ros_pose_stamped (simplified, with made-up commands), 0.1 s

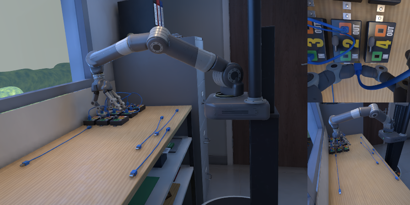R 714 103 86, -10 0 -100, -99 -3 10, 9, tips 0 -19 157, 30 100 175, 0 13 160, -30 105 172. Base. Camera -11 1330 378, 33 -92 -19, -94 -32 -9
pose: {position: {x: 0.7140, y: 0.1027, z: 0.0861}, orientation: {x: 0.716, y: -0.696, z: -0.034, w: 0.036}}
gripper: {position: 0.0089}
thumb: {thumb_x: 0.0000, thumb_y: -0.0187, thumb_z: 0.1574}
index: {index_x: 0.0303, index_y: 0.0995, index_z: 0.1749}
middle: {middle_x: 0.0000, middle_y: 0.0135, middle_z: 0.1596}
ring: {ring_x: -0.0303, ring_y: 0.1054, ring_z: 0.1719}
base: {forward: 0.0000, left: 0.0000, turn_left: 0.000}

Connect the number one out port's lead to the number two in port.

pose: {position: {x: 0.7366, y: 0.1035, z: 0.0809}, orientation: {x: 0.716, y: -0.696, z: -0.034, w: 0.036}}
gripper: {position: 0.0000}
thumb: {thumb_x: 0.0000, thumb_y: 0.0049, thumb_z: 0.1418}
index: {index_x: 0.0303, index_y: 0.0992, index_z: 0.1751}
middle: {middle_x: 0.0000, middle_y: -0.0214, middle_z: 0.1326}
ring: {ring_x: -0.0303, ring_y: 0.1093, ring_z: 0.1691}
base: {forward: 0.0001, left: 0.0000, turn_left: 0.000}
